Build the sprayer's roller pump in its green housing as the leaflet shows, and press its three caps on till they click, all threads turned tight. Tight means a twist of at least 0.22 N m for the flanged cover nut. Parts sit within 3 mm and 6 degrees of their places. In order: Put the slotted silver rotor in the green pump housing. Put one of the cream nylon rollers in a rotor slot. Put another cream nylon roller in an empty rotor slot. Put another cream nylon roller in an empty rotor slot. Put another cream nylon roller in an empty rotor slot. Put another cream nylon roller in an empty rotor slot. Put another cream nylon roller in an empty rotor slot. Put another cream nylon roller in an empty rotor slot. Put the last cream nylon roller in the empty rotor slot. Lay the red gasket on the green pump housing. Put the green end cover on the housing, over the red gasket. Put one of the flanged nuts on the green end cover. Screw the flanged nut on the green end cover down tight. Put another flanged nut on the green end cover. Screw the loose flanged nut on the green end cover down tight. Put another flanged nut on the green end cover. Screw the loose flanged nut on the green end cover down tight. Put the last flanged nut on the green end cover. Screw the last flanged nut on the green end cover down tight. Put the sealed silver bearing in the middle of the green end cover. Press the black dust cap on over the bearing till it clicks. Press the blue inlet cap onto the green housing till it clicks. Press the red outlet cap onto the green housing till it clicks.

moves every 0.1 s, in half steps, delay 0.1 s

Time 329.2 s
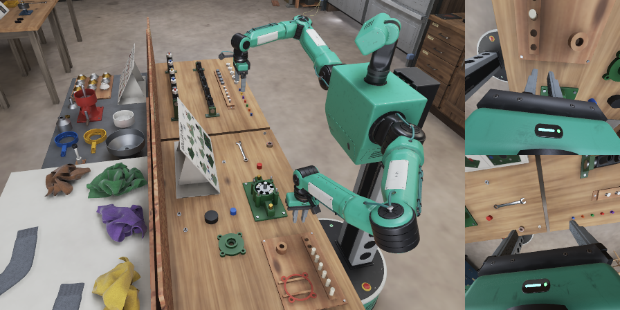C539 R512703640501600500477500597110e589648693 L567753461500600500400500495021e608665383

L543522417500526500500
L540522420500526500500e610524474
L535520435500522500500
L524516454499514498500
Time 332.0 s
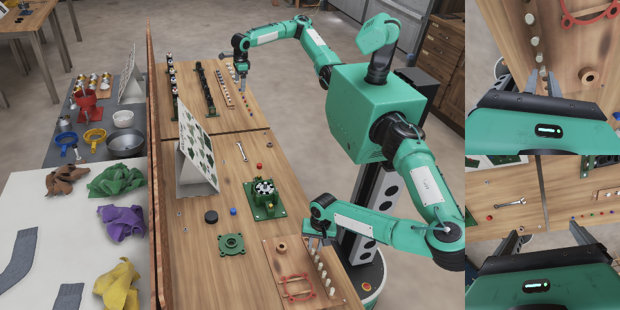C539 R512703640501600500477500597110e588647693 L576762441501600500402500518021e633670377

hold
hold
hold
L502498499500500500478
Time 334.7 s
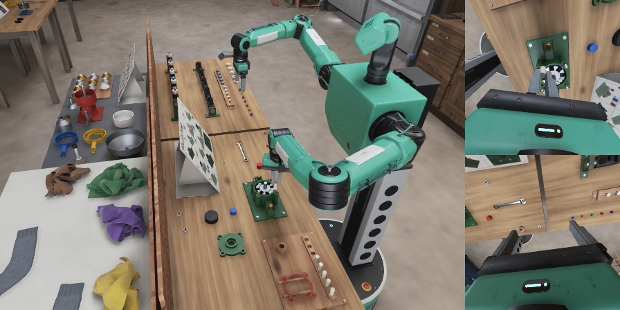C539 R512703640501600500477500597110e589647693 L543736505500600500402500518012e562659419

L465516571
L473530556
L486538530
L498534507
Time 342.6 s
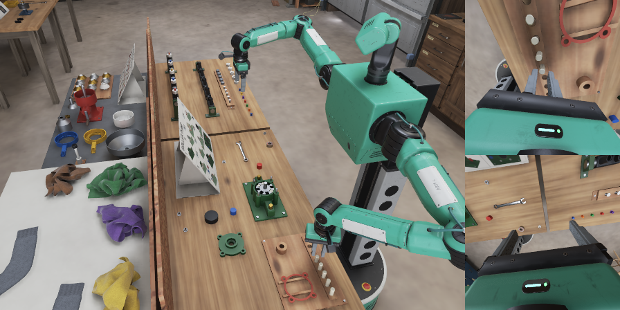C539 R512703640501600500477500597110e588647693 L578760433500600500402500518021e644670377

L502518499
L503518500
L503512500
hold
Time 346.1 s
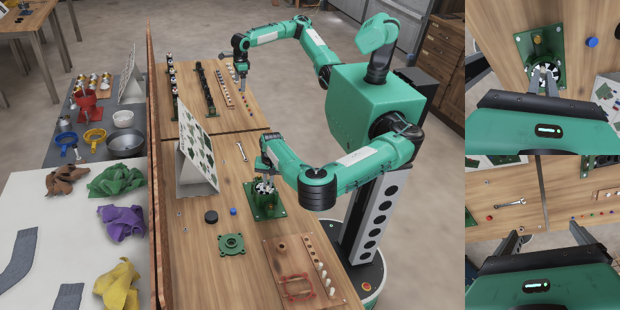C539 R512703640501600500477500597110e589647693 L538745505500600500402500518012e562666418

hold
hold
hold
hold
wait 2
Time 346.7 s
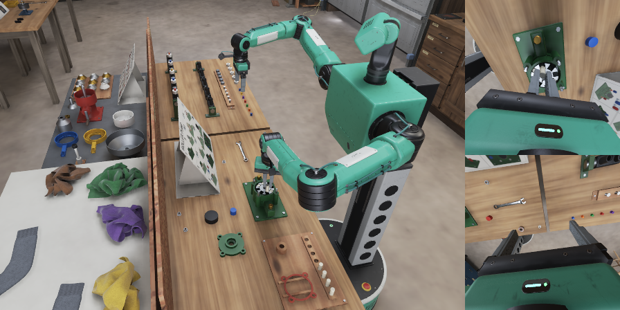C539 R512703640501600500477500597110e589647693 L538745505500600500402500518012e562666418

L503500497
hold
L503498497
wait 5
L503506497
L503514497500500503500
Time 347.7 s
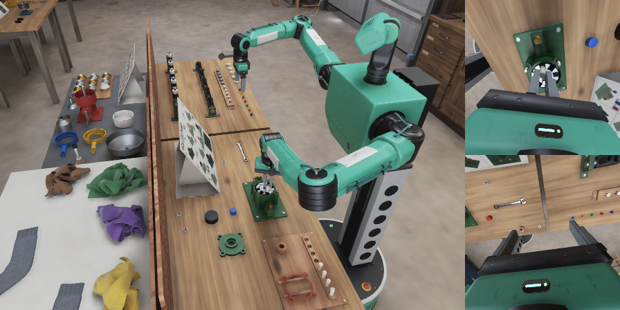C539 R512703640501600500477500597110e589647693 L539746505500600500402500518012e562666418

L503524497
L502528499
L502530499
L502530499
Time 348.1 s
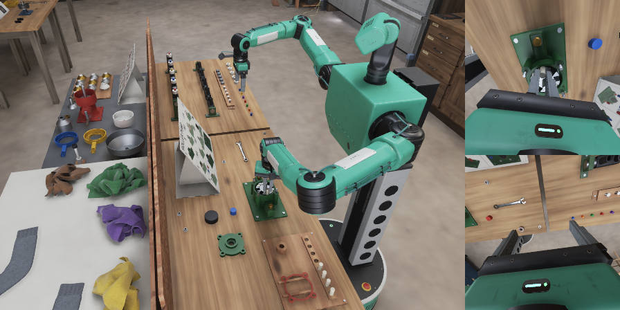C539 R512703640501600500477500597110e589647693 L538752505499600500402499518012e561670419

L503518500
hold
L502498499
hold
L502498499500500500510
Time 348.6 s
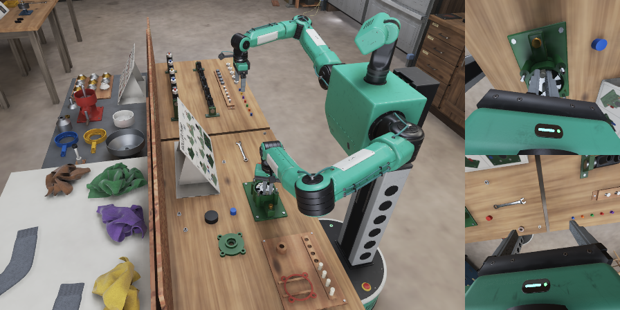C539 R512703640501600500477500597110e589647693 L538754505499600500402499518012e561672419

L502498499500500500509
hold
hold
hold
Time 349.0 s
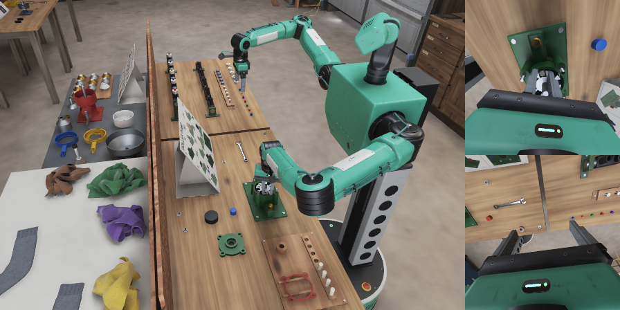C539 R512703640501600500477500597110e589647693 L538754505499600500402499518021e561672419

hold
L503474497
L505452493
L517450473
L531460446e540470448
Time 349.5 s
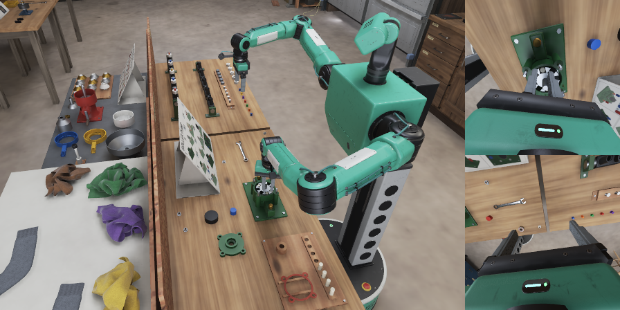C539 R512703640501600500477500597110e589647693 L540747503499600500402499518021e564667416

L540478426e556478436
L546498415e568492428
L548512411e578504425
L547516412e584506428
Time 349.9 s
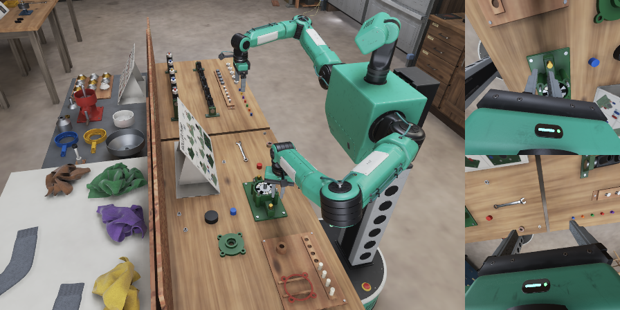C539 R512703640501600500477500597110e589647693 L549745485499600500402499518021e579664400

L547518412e587506436
L547518412e592508442
L548518414e599508444
L547518412e604506450
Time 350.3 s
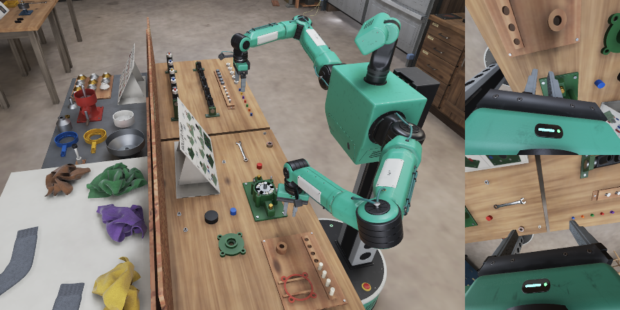C539 R512703640501600500477500597110e589647693 L559749465499600500402499518021e600666386

L547518412
L547520412
L547518412
L547518412499500498500
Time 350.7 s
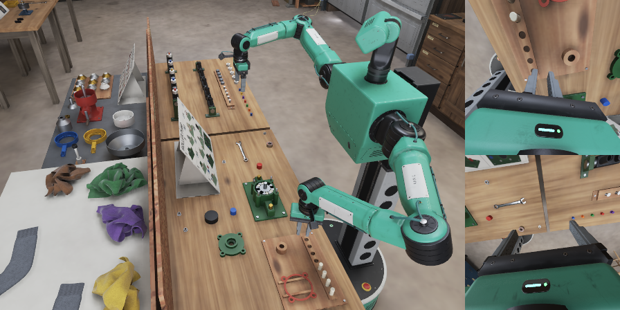C539 R512703640501600500477500597110e588647693 L569754446499600500402499518021e627668378

L546518415
L543518417
L536518434500500500500
L526514453
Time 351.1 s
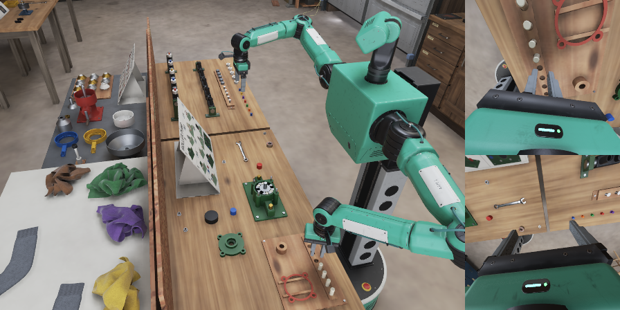C539 R512703640501600500477500597110e588646693 L578758428499600500402499518021e649670377

L514508476
hold
hold
hold
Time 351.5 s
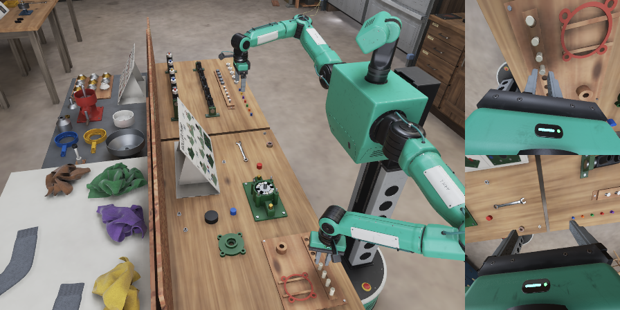C539 R512703640501600500477500597110e588646693 L580759425499600500402499518021e653670377

hold
hold
hold
L501498502
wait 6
L500506500
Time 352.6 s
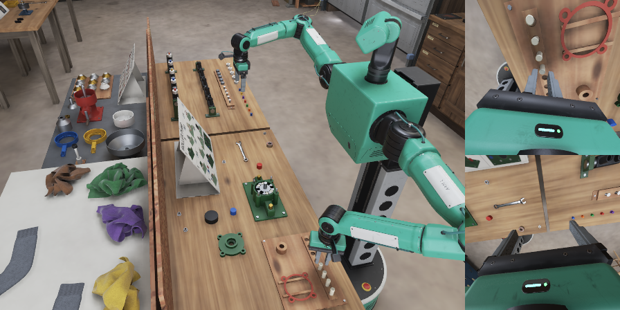C539 R512703640501600500477500597110e588646693 L580759425499600500402499518021e653670377

L500514500
L503518500
L503518500
L502510499
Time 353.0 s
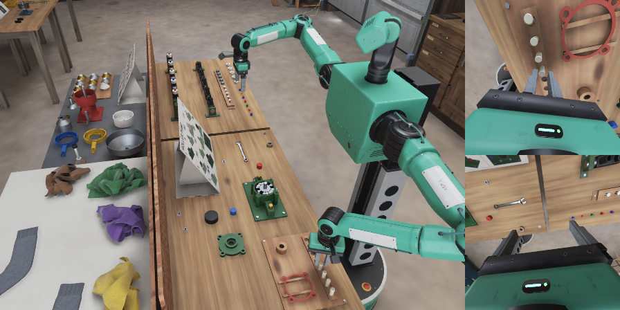C539 R512703640501600500477500597110e588646693 L580763425500600500402500518021e651671377

hold
L503500500
hold
L501498502500500500478
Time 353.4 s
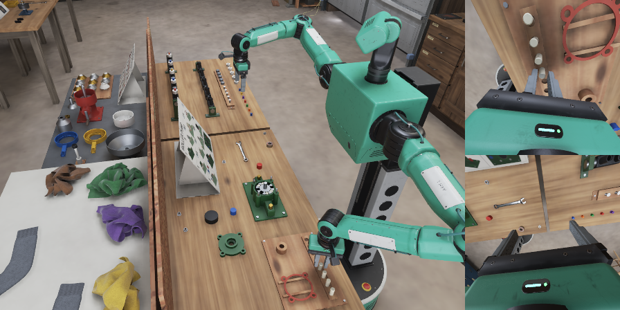C539 R512703640501600500477500597110e588646693 L580764425499600500402499518021e650671377

hold
hold
hold
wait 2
L502482499
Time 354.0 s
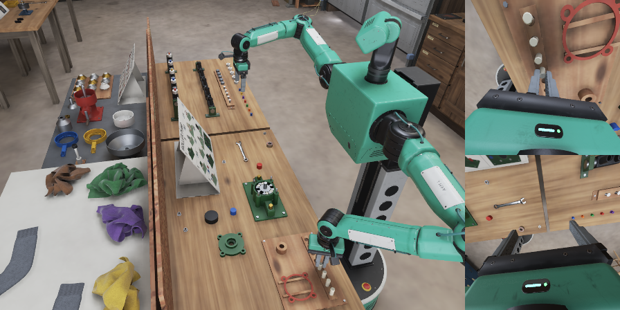C539 R512703640501600500477500597110e588646693 L580763425500600500402500518012e650671377

L501464504
L489460530
L476462559
Re497498497 L470466577e408488498
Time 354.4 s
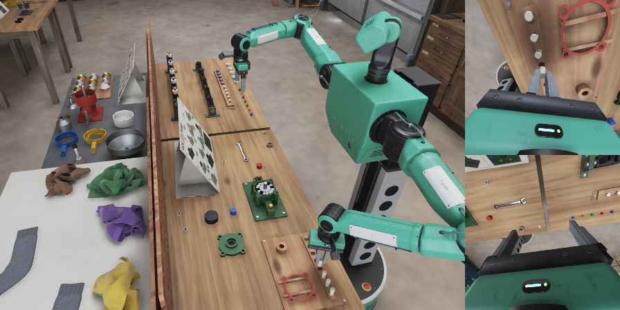C539 R512703640501600500477500597110e588646693 L578756430499600500402499518012e646670377

L466470585e394484504
L465472586e385484512
L466474588e384488520
L466474588e382488530
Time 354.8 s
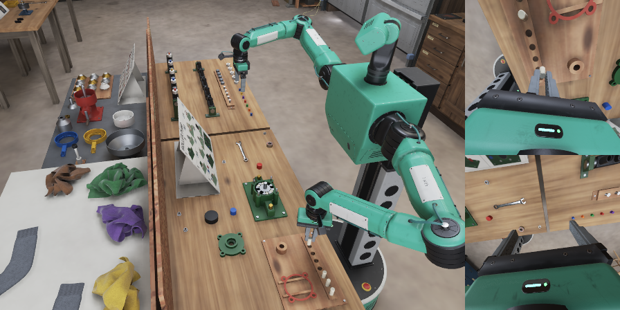C539 R512703640501600500477500597110e588647693 L570750449500600500402500518012e621666379

L466472588e386490537
L466472588e389484542
L465476586e395486548
L465474586e400484554
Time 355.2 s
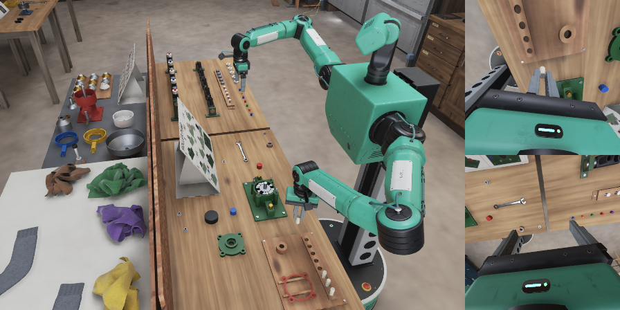C539 R512703640501600500477500597110e589647693 L562744468500600500402500518012e596663389

L468474586
L466474588
L465476586
L465480586e422490575
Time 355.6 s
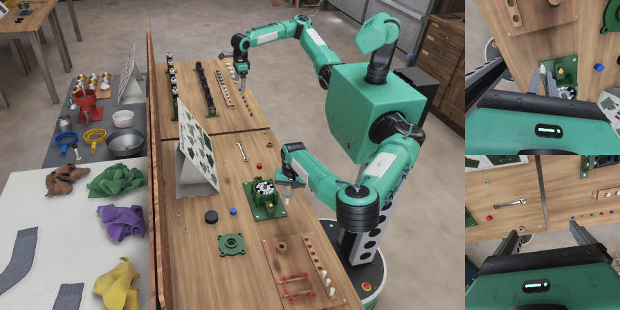C539 R512703640501600500477500597110e589647693 L553739488500600499402500518012e575661403

L466486588e427492575
L465492589e433500579
L466502588e438508582
L471516575e451516572
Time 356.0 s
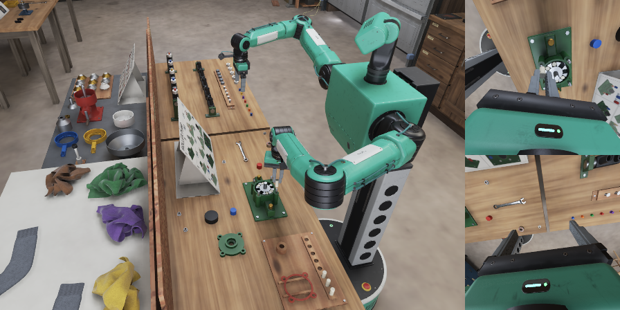C539 R512703640501600500477500597110e589647693 L545737508500600499402500518012e560660422

L477530558e463524559
L489538530e478528536
L499536508e492522509
L505522496
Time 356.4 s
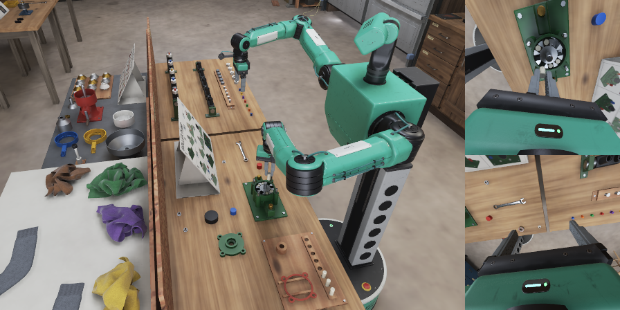C539 R512703640501600500477500597110e589646693 L540743519500600500402500518012e554665430

hold
hold
L503498500
hold
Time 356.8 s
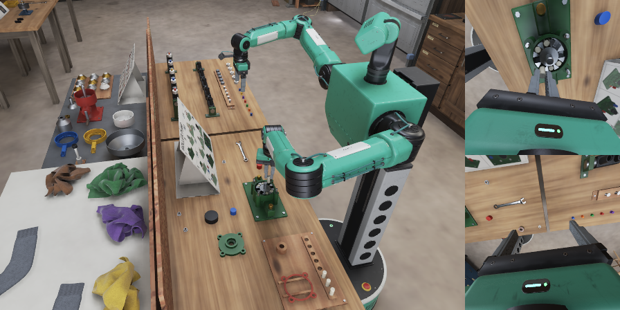C539 R512703640501600500477500597110e589647693 L541745519500600500402500518012e554666430

hold
hold
hold
hold
hold
L503500497
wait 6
L502504499
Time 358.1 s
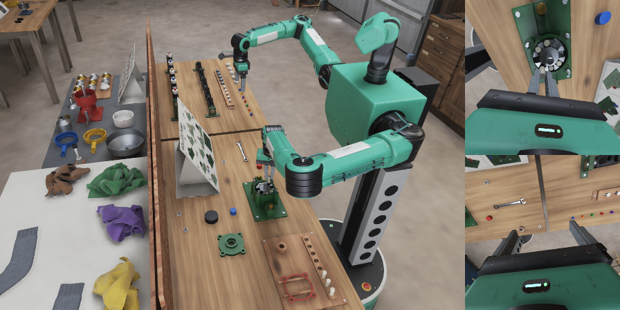C539 R512703640501600500477500597110e589647693 L541745519500600500402500518012e554666430

L503512497
L503520497
L502528499
L502530499
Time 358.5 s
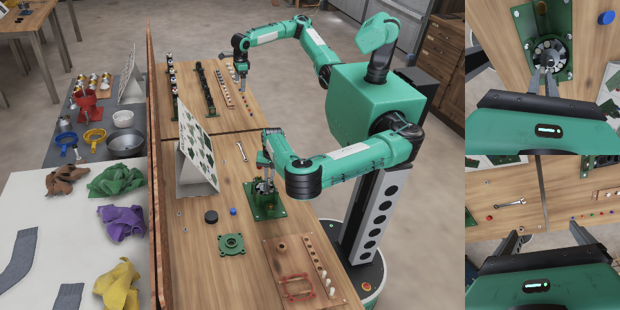C539 R512703640501600500477500597110e589647693 L541750519500600500402500518012e554669430

L502528499500500503500
L503518497
hold
hold
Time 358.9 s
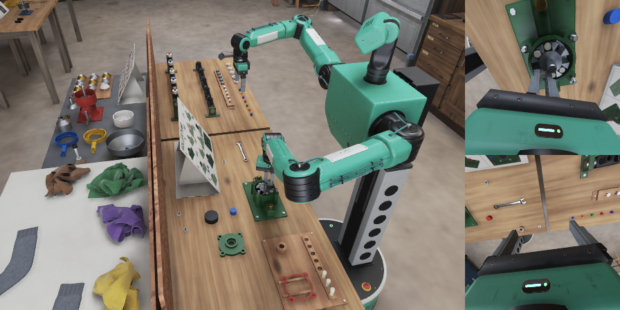C539 R512703640501600500477500597110e589647693 L541754519499600500402499518012e554671431

L502498499500500500510
L502498499500500500509
hold
hold
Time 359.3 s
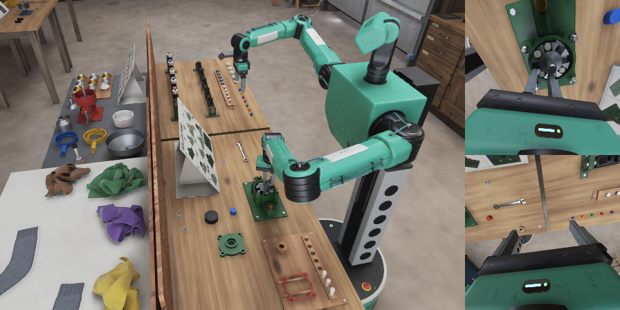C539 R512703640501600500477500597110e589647693 L541754519499600500402499518021e554671431

hold
hold
L502474499
L503452495
L514448467
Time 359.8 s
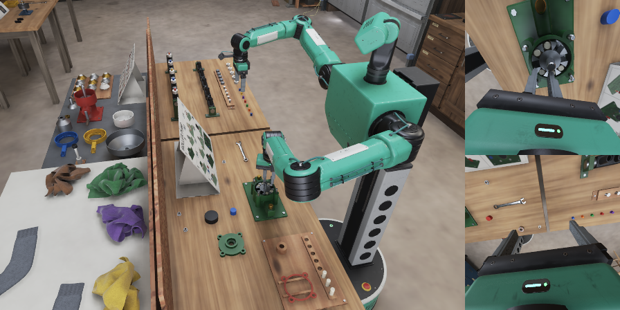C539 R512703640501600500477500597110e589647693 L541749518499600500402499518021e555668430

L529458437
L536476415e552476421
L541494402e563486417
L542502400e572496415
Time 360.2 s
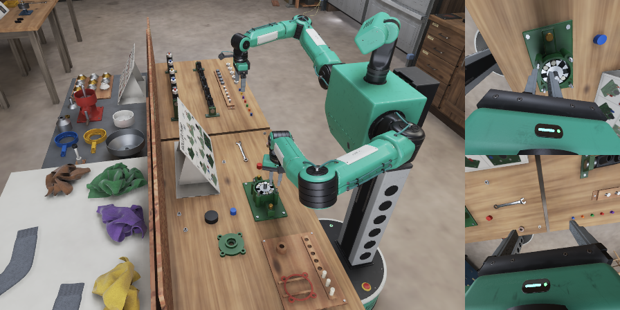C539 R512703640501600500477500597110e589647693 L548744501498600500402498518021e566663413

L542506400500500497500e581498415
L541512402
L541518402
L542518400
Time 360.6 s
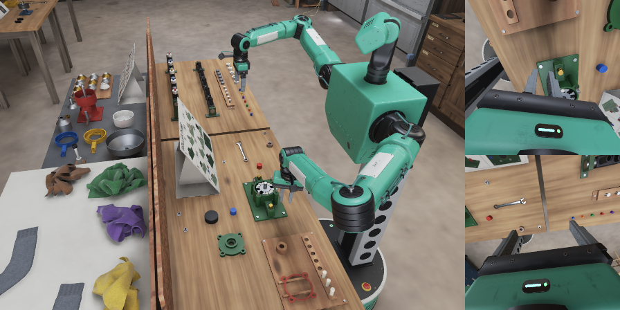C539 R512703640501600500477500597110e589647693 L556746479499600500402499518021e586664395

L541516402
L542518403e610504445
L542518403e614506455
L541518402e620506460
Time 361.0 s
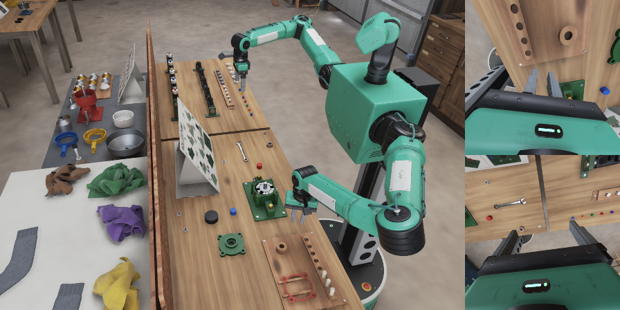C539 R512703640501600500477500597110e589647693 L565751457499600501402499518021e612666382

L541518402
L541518402
L541518402
L541518402
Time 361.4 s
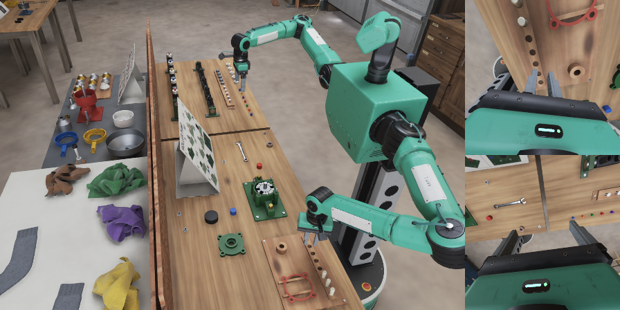C539 R512703640501600500477500597110e588646693 L574755435499600501402499518021e640668377

L540518407499500498500
L531516425
L522514445
L513508471
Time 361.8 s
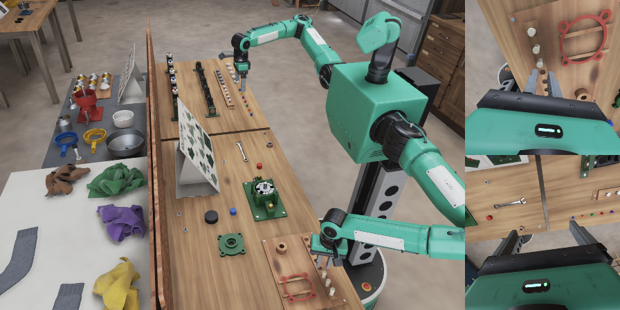C539 R512703640501600500477500597110e588646693 L581759418500600501402500518021e658670378

hold
hold
hold
hold
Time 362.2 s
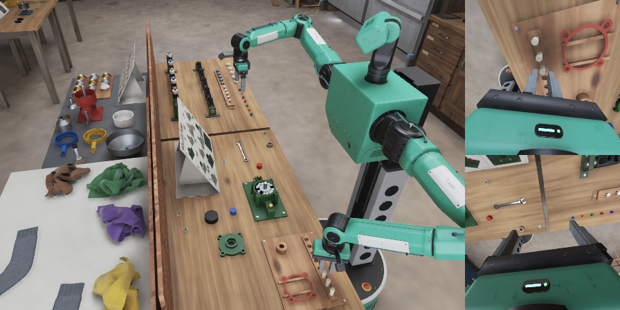C539 R512703640501600500477500597110e588646693 L581759417500600500402500518021e659670378

hold
L501498502
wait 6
L503506500
L503516500
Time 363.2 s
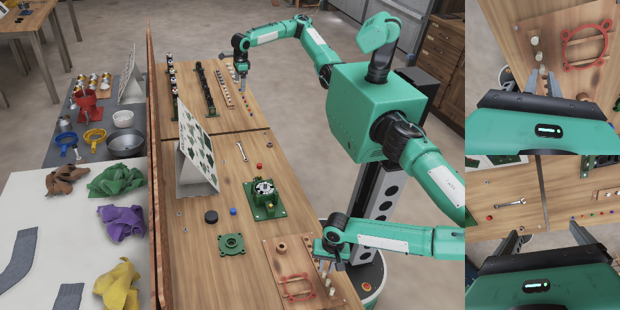C539 R512703640501600500477500597110e588646693 L581760417500600500402500518021e659670378

L503520500
L503518500
L501510502
hold
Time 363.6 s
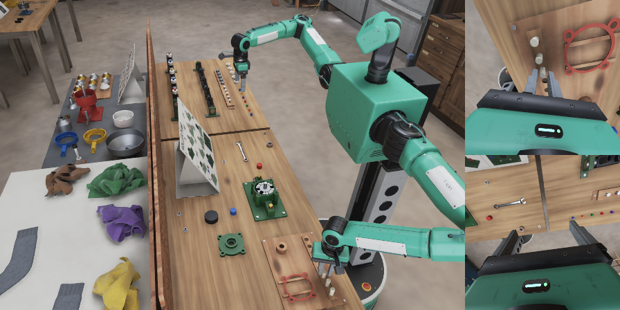C539 R512703640501600500477500597110e588646693 L581764417500600500402500518021e657670378

hold
hold
L502500499500500500478
hold
hold
